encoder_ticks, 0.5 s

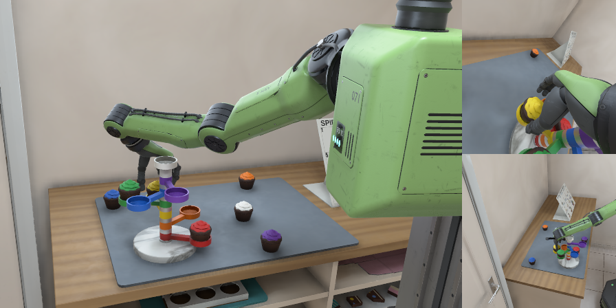R joints 38 44 42 -107 114, 390 -627 154, -2 2 -100, -87 -50 1, 75, tips 15 1 125, 24 91 126, 6 91 125, -10 40 66. Torso joints 872. Base. Camera 370 571 671, -14 -93 -34, -99 13 5
2475,2547,2525,828,3341,75,15,1,125,24,91,126,6,91,125,-10,40,66,872,0,0,2048

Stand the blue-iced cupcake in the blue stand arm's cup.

2429,2561,2605,840,3231,75,15,1,125,24,91,126,6,91,125,-10,40,65,872,0,0,2048
